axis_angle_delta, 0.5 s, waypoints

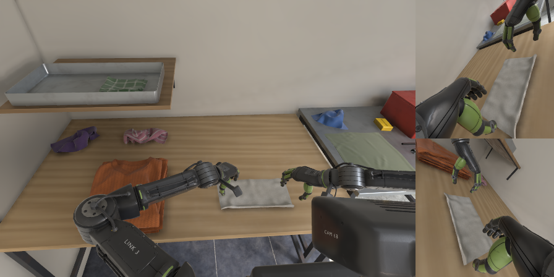R 445 -131 93, 12 10 -99, 76 64 16, 62, tips 15 8 124, 21 85 125, 4 85 125, -13 86 122, -28 88 109. L 480 107 95, 13 -10 -99, -76 63 -16, 62, tips 15 -8 124, 21 -85 125, 4 -85 125, -13 -86 122, -28 -88 109. Base. Camera -46 231 777, 76 -6 -65, -6 -100 1

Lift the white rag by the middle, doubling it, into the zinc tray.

right position: -0.2 7.1 -1.0; rotation: -0.13 0.08 0.99 33.4; gripper: 6.3; thumb: 0.0 0.0 0.0; index: 0.0 0.1 0.0; middle: 0.0 0.0 0.0; ring: 0.0 0.0 0.0; little: 0.0 0.0 0.0
left position: 5.4 -6.9 -1.1; rotation: 0.13 0.08 -0.99 35.2; gripper: 6.3; thumb: 0.0 0.0 0.0; index: 0.0 0.0 0.0; middle: 0.0 0.0 0.0; ring: 0.0 0.0 0.0; little: 0.0 0.1 0.0
base: 0.0 0.0 0.0
